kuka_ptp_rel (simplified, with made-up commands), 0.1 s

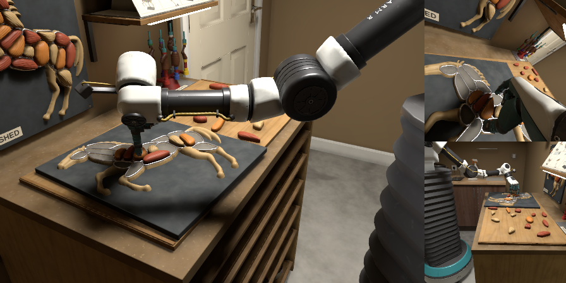R joints 39 12 52 -27 -86 83, 548 -453 73, 0 0 -100, 1 -100 0, 43, tips 15 8 125, 15 87 125, 7 44 70, -10 42 62, -21 39 56. Torso joints 443. Base. Camera 515 309 471, -17 -86 -47, -98 20 -1

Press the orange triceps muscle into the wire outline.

PTP_REL {A1 0.07, A2 -0.01, A3 -0.09, A4 -0.02, A5 0.02, A6 0.01}
GRIP(42.6)
SET_little({little_x -0.1, little_y -0.1, little_z 1.2})
